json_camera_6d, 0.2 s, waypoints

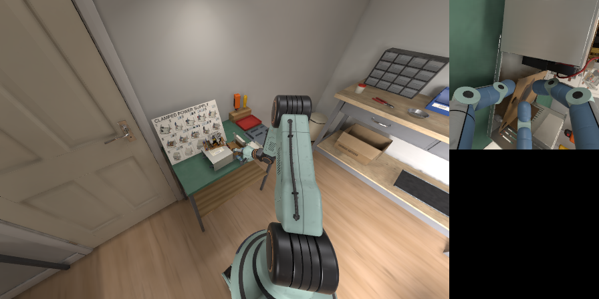R 83 22 981, -61 -3 79, -7 -99 -9, 25, tips 0 -21 147, 18 10 146, -18 11 146. Base. Camera 769, 0 -68 -73
{"arm": {"position": [0.083, 0.022, 0.981], "rotation": [-0.792, 0.116, -0.600, -0.075, -0.993, -0.092], "gripper": 0.025, "thumb": [0.000, -0.021, 0.147], "index": [0.018, 0.010, 0.146], "middle": [-0.018, 0.011, 0.146]}, "base": [0.000, 0.000, 0.000]}

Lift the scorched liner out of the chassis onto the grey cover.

{"arm": {"position": [0.078, 0.016, 0.986], "rotation": [-0.793, 0.116, -0.598, -0.075, -0.993, -0.093], "gripper": 0.026, "thumb": [0.000, -0.021, 0.146], "index": [0.018, 0.010, 0.146], "middle": [-0.018, 0.011, 0.147]}, "base": [0.000, 0.000, 0.000]}
